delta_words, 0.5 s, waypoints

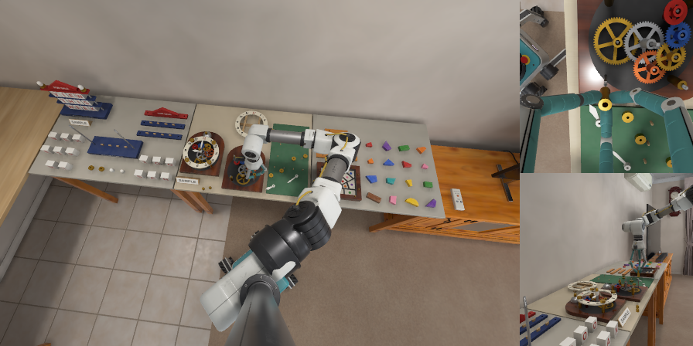R -31 1093 448, 1 100 0, 55 0 83, 10, tips 0 -13 199, 8 5 199, -10 6 199. Base. Head -39 67. Camera 1228, 0 92 39, 100 0 0

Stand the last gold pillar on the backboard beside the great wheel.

R left 6 down 2 near 2 tipaway 0 close 10t500511496i487488494m514491494
